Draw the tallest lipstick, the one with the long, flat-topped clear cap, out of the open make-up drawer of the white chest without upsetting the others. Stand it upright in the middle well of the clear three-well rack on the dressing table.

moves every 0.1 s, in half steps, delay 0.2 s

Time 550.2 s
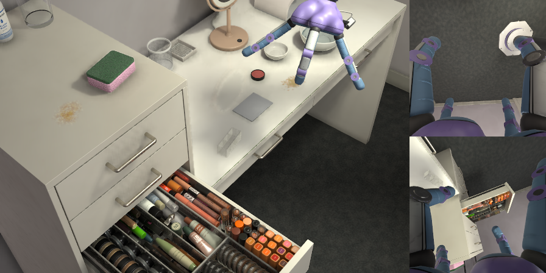C547 R551706495469581450484444419121t500424679i641500662m500564679r359500662 L576696263500600500502500600195t500610679i610500679m500390679r390500679

R475518486482494533500t500512500m500488500
R474518485484498532500t500512500m500487500
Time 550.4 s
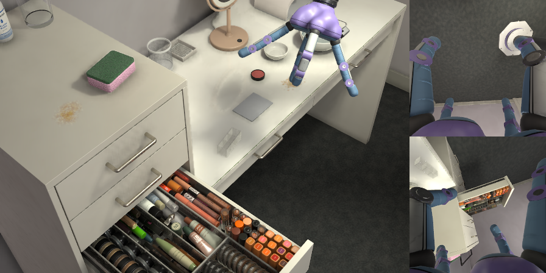C547 R549707494462573443494437423108t500429679i641500662m500557679r359500662 L576696263500600500502500600195t500610679i610500679m500390679r390500679

R477518485485500533500t500512500m500487500
R477520485486500535500t500512500m500487500
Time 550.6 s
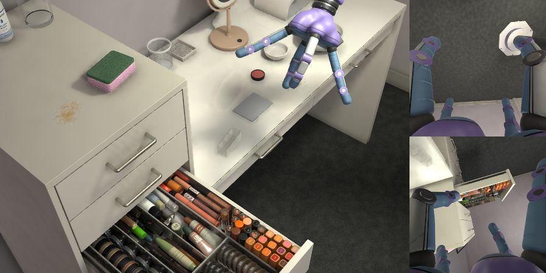C547 R546709492457567439501433426097t500436679i641500662m500552679r359500662 L576696263500600500502500600195t500610679i610500679m500390679r390500679

R475522483486504535500t500512500m500487500
R475522479486508535500t500512500m500487500
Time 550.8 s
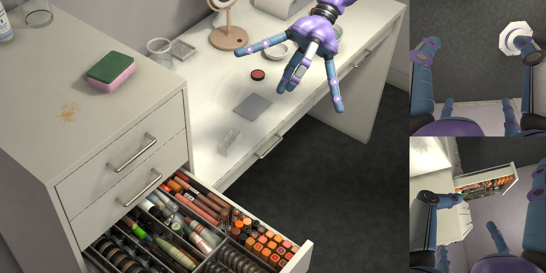C547 R543711490448555434512429431078t500445679i641500662m500542679r359500662 L576696263500600500502500600195t500610679i610500679m500390679r390500679

R476526478488512534500t500512500m500487500
R475530479491516531500t500513500m500493499
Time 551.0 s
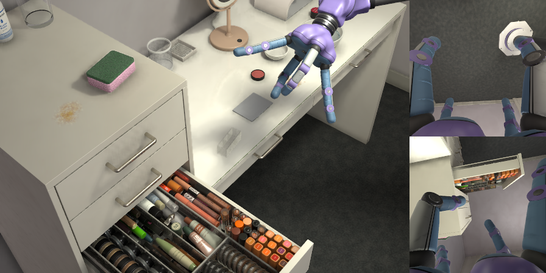C547 R540713488441544432521427435062t500453679i641500662m500535679r359500662 L576696263500600500502500600195t500610679i610500679m500390679r390500679

R473534477491522529500t500513500m500495499
R474534472492526526500t500513500
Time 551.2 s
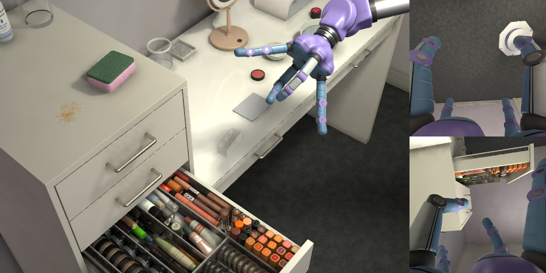C547 R538714486435536433526427436051t500459679i641500662m500529680r359500662 L576696263500600500502500600195t500610679i610500679m500390679r390500679

R474538472493530520500t500503498i504500496m500492497r496500496
R475538469492534513500t500512493i501500499m500478489r499500499
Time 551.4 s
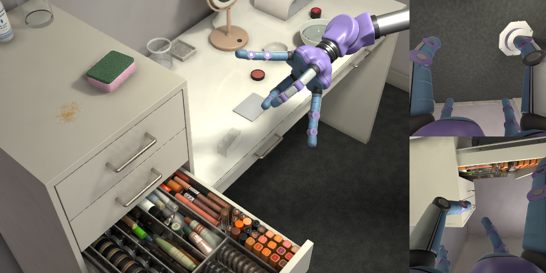C547 R534718483425523439529428437037t500469679i641500662m500525679r359500662 L576696263500600500502500600195t500610679i610500679m500390679r390500679

R478534469492536509500t500506498i504500496m500494497r496500496
R482528471494536505500t500514495i502500498m500487492r498500498
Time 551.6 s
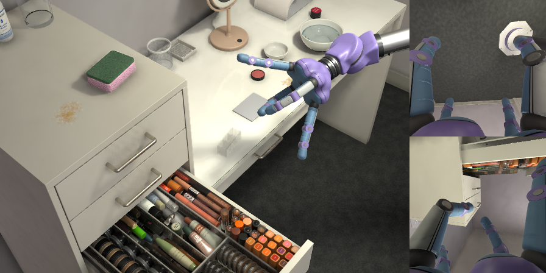C547 R532721481419518444528429436031t500473679i641500662m500523678r359500662 L576696263500600500502500600195t500610679i610500679m500390679r390500679

R484522472493538500500t500518490i499500501m500481486r501500501
R490514473492538499500t500496502i506500495m500506504r494500495
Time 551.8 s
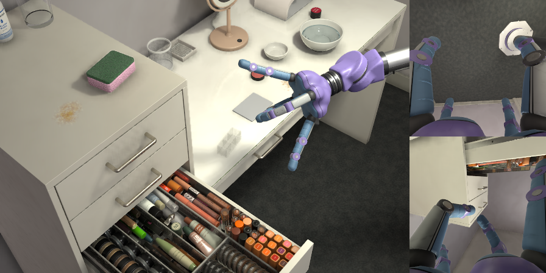C547 R529725477410512458521427435013t500480675i640500663m500512673r360500663 L576696263500600500502500600195t500610679i610500679m500390679r390500679

R497504475492536499500t500488508i509500492m500519511r491500492
R502498479495536496500i505500496r495500496
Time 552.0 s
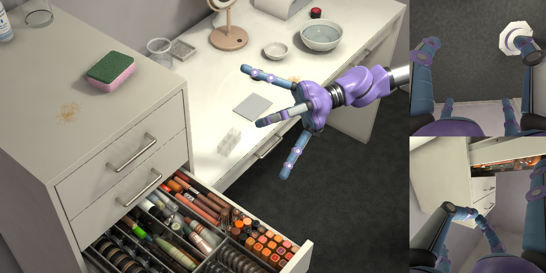C547 R527727475405511471512425434000t500489671i638500664m500503667r362500664 L576696263500600500502500600195t500610679i610500679m500390679r390500679

R505492484496538495500t500495503i503500497r497500497
R510488483500536493500t500500499
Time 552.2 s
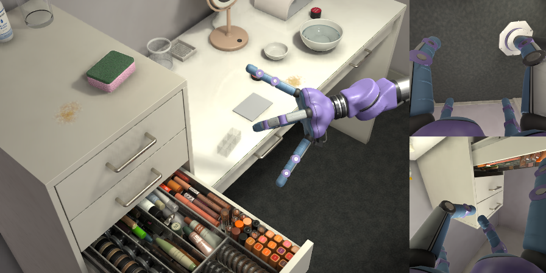C547 R527728473402511483503423436019t500478678i644500659m500517676r356500659 L576696263500600500502500600195t500610679i610500679m500390679r390500679

R515488479505534489500
R513490473513524483500t500499500
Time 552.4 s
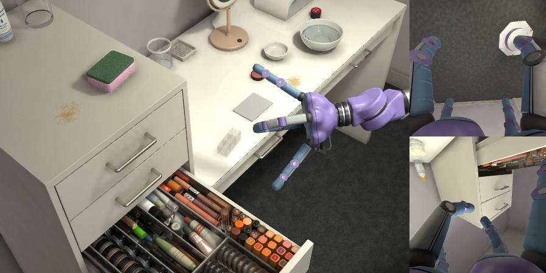C547 R527727472401513497492423437027t500476680i645500659m500523679r355500659 L576696263500600500502500600195t500610679i610500679m500390679r390500679

R506496468521512477500t500499501
R498504467525502474500
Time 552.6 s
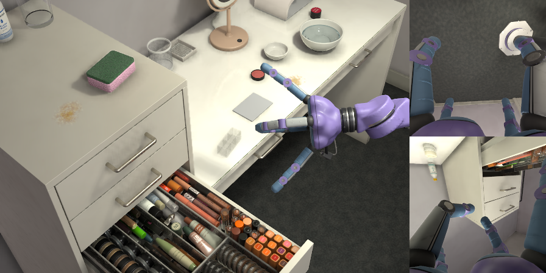C547 R529726470401516506484424437027t500477678i646500658m500523679r354500658 L576696263500600500502500600195t500610679i610500679m500390679r390500679

R491510464527492476500
R485510466525486477500
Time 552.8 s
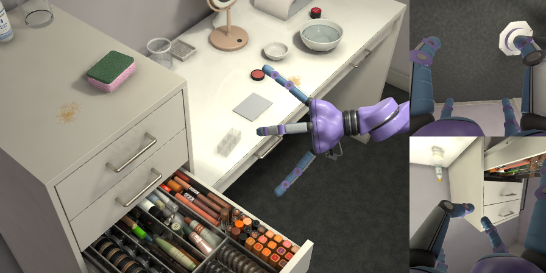C547 R530725467403523513475431432028t500476679i646500657m500523679r354500657 L576696263500600500502500600195t500610679i610500679m500390679r390500679

R482510469523482478500
R479510468522480479500
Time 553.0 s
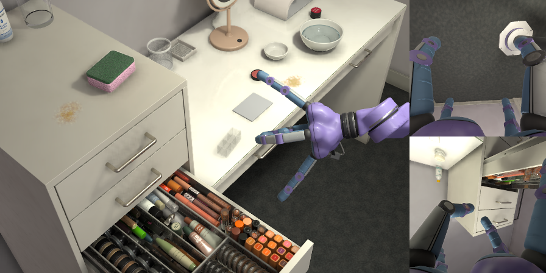C547 R529727462406532512470443423028t500476679i646500657m500523679r354500657 L576696263500600500502500600195t500610679i610500679m500390679r390500679

R478510469522480479500
R479510471521478477500
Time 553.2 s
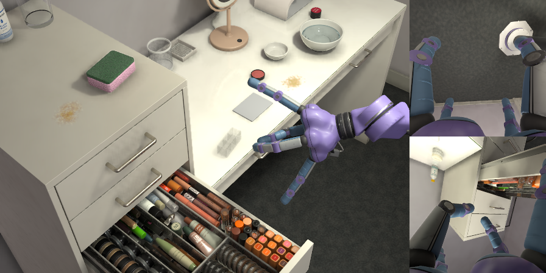C547 R527728458408539509472452417028t500476679i646500657m500523679r354500657 L576696263500600500502500600195t500610679i610500679m500390679r390500679

R479510471519476479500
R477510472517476480500
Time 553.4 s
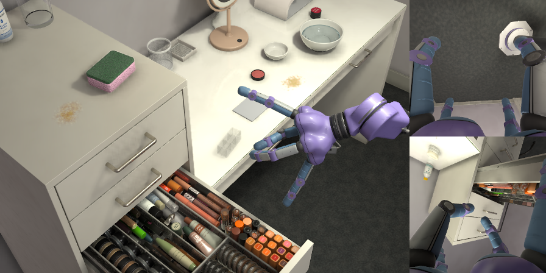C547 R525729456410543507474459412028t500476679i646500657m500523679r354500657 L576696263500600500502500600195t500610679i610500679m500390679r390500679

R477510472516474478500
R478508474516474478500
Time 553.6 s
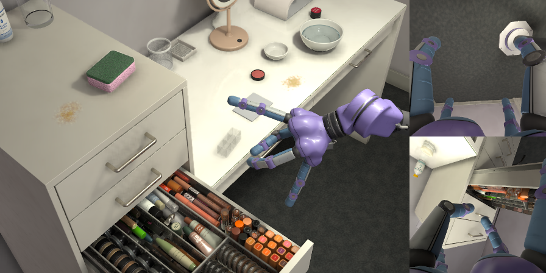C547 R522731452414552501481470407028t500476679i646500657m500523679r354500657 L576696263500600500502500600195t500610679i610500679m500390679r390500679

R478506474516474478500
R478506474515474479500
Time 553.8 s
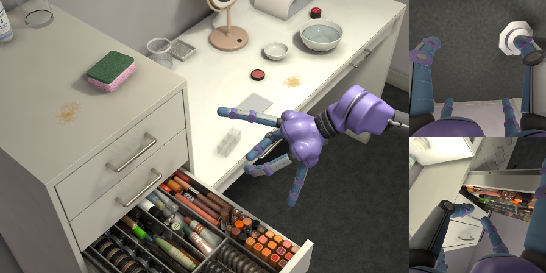C547 R520732449418557498486476404028t500476679i646500657m500523679r354500657 L576696263500600500502500600195t500610679i610500679m500390679r390500679

R479506475515474479500
R481506477513472481500
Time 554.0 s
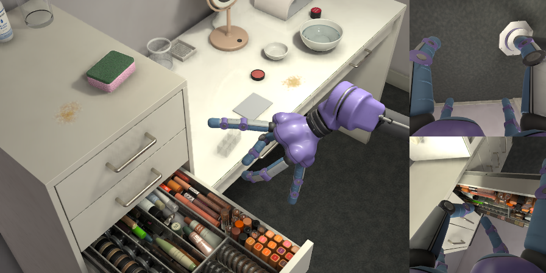C547 R518733445424565493496484401028t500476679i646500657m500523679r354500657 L576696263500600500502500600195t500610679i610500679m500390679r390500679

R481504477513472481500
R479504478513472481500
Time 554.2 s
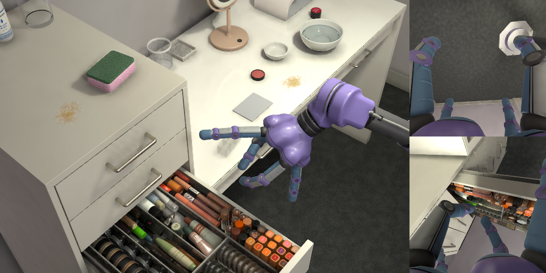C547 R516734443430571489505490401028t500476679i646500657m500523679r354500657 L576696263500600500502500600195t500610679i610500679m500390679r390500679

R479502478513472481500
R480502480513472481500
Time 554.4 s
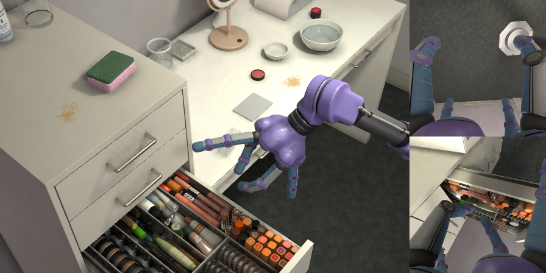C547 R514735440437576485515494401028t500476679i646500657m500523679r354500657 L576696263500600500502500600195t500610679i610500679m500390679r390500679

R480504480513472481500
R481504481511474482500
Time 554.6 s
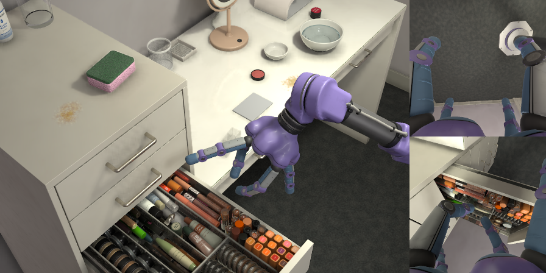C547 R512735438442580483523496403028t500476679i646500657m500523679r354500657 L576696263500600500502500600195t500610679i610500679m500390679r390500679

R484502482510476483500
R488500484507480485500
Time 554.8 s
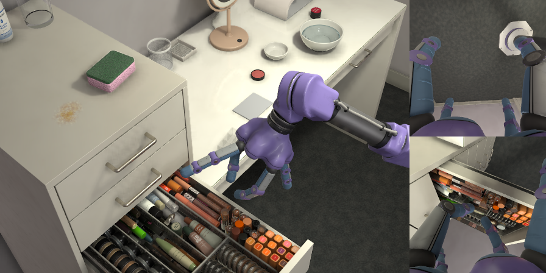C547 R510736435452586481536500407028t500476679i646500657m500523679r354500657 L576696263500600500502500600195t500610679i610500679m500390679r390500679

R489502485506482488500
R492502489506486491500
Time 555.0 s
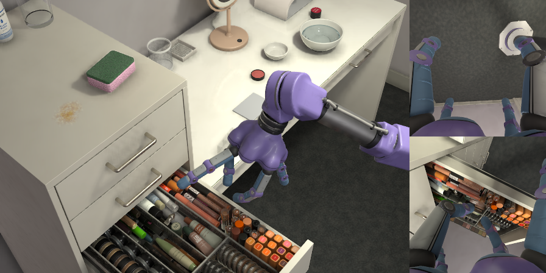C547 R509736433459589480544500410028t500476679i646500657m500523679r354500657 L576696263500600500502500600195t500610679i610500679m500390679r390500679

R493502490506490491500
R495502494504492495500
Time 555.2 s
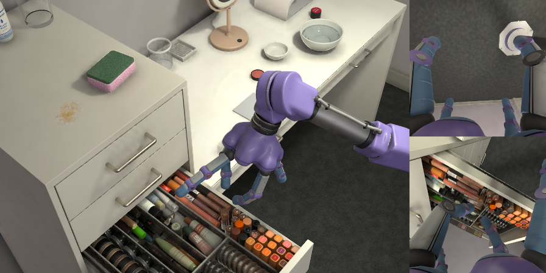C547 R508737432464591480550500413028t500476679i646500657m500523679r354500657 L576696263500600500502500600195t500610679i610500679m500390679r390500679

hold
R500500500500500500500
